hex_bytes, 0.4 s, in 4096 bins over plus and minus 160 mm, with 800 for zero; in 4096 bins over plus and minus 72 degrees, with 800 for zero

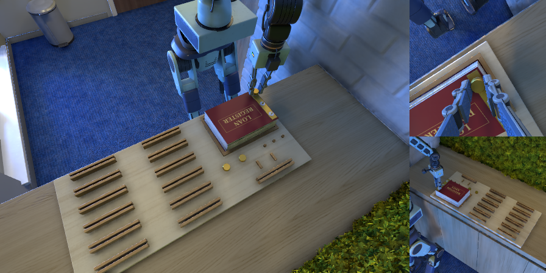R 198 574 520, 0 100 0, 98 0 20, 23. Base. Camera 687, 2 87 49, 100 -3 0

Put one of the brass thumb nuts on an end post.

7FB8068057FC800906C26800800800
